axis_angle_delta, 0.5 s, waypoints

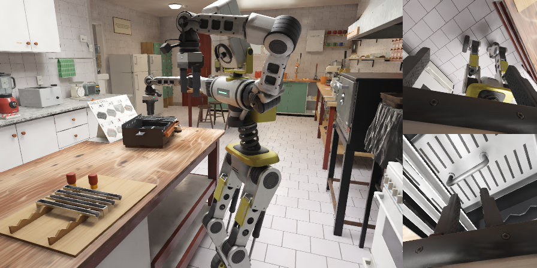R 300 -672 189, 3 -3 -100, 73 69 0, 30. L 341 216 427, 0 0 -100, 0 -100 0, 110. Base. Camera 639 1057 527, -36 -89 -27, -93 37 -1

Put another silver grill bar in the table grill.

right position: 7.5 10.3 -1.9; rotation: 0.04 0.02 -1.00 40.7
left position: 0.0 0.0 0.0
base: 0.0 0.0 0.0
